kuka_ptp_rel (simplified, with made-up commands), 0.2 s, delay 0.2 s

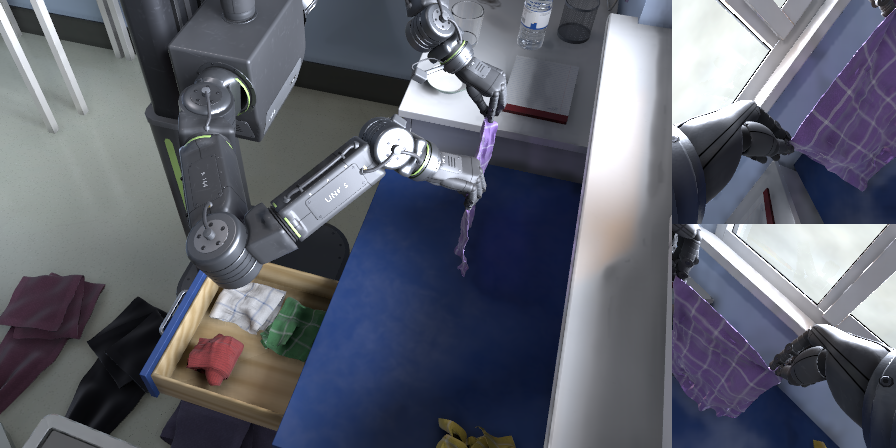R joints 83 64 -63 116 69 -63 41, 549 -211 386, 22 19 -96, 93 24 27, 0, tips 12 40 103, 22 40 105, 3 43 106, -10 38 102, -23 40 92. L joints 137 15 -127 108 71 -49 88, 549 2 377, 26 4 -97, -94 24 -24, 0, tips 12 -38 105, 17 -44 106, 3 -39 105, -11 -38 103, -23 -40 91. Torso joints 566. Base. Camera 606 -992 1217, -23 60 -77, 95 32 -3

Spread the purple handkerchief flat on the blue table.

R: PTP_REL {A1 -0.01, A2 -0.04, A3 0.00, A4 -0.10, A5 0.01, A6 0.03, A7 -0.07}
L: PTP_REL {A1 0.00, A2 -0.08, A3 0.01, A4 -0.12, A5 0.09, A6 0.02, A7 -0.07}
